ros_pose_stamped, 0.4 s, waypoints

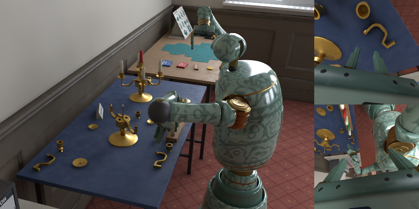R 255 -332 441, -7 65 -76, -99 -10 1, 110. L 428 102 103, 28 12 -95, -39 92 1, 36. Base. Camera 245 1487 985, 12 -89 -45, -99 -15 3
right_pose: {position: {x: 0.2545, y: -0.3317, z: 0.4406}, orientation: {x: -0.694, y: 0.630, z: 0.261, w: 0.231}}
right_gripper: {position: 0.1100}
left_pose: {position: {x: 0.4281, y: 0.1022, z: 0.1031}, orientation: {x: -0.195, y: 0.969, z: 0.033, w: 0.149}}
left_gripper: {position: 0.0362}
base: {forward: 0.0000, left: 0.0000, turn_left: 0.000}

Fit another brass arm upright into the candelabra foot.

right_pose: {position: {x: 0.2545, y: -0.3323, z: 0.4403}, orientation: {x: -0.694, y: 0.630, z: 0.261, w: 0.231}}
left_pose: {position: {x: 0.4087, y: 0.0886, z: 0.0662}, orientation: {x: 0.006, y: 1.000, z: 0.000, w: -0.021}}
